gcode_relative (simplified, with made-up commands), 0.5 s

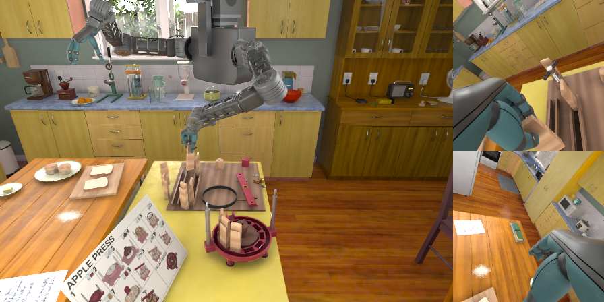R 602 -198 1525, 0 0 -100, 100 0 0, 96, tips 15 -12 123, 21 106 124, 4 106 125, -13 107 122. L 315 88 1100, 7 -2 -100, 30 95 0, 13, tips 15 -33 124, 24 -61 125, 6 -60 126, -10 -43 56. Base. Camera 1124 1054 1692, -67 -60 -44, -67 74 0

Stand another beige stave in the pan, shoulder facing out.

T2 G91 G1 X40.8 Y111.2 Z30.0 A-0.6 B-1.8 C7.2 S0.6
